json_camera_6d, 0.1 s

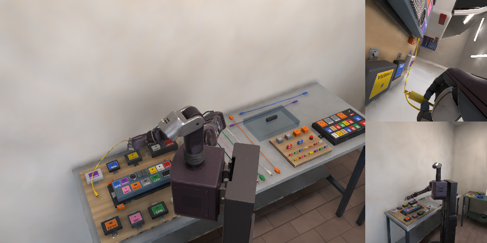R -268 115 1707, -75 1 66, -57 48 -66, 0, tips 14 31 90, 16 44 91, 5 38 53, -8 35 47, -18 36 43. Base. Camera 1311, -6 -75 -65
{"arm": {"position": [-0.268, 0.115, 1.707], "rotation": [0.326, 0.876, 0.356, -0.572, 0.482, -0.663], "gripper": 0.000, "thumb": [0.014, 0.031, 0.090], "index": [0.016, 0.044, 0.091], "middle": [0.005, 0.038, 0.053], "ring": [-0.008, 0.035, 0.047], "little": [-0.018, 0.036, 0.043]}, "base": [0.000, 0.000, 0.000]}

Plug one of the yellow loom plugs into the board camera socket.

{"arm": {"position": [-0.270, 0.124, 1.717], "rotation": [0.327, 0.876, 0.355, -0.572, 0.482, -0.663], "gripper": 0.000, "thumb": [0.016, 0.042, 0.084], "index": [0.018, 0.035, 0.085], "middle": [0.005, 0.038, 0.053], "ring": [-0.008, 0.035, 0.047], "little": [-0.018, 0.036, 0.043]}, "base": [0.000, 0.000, 0.000]}
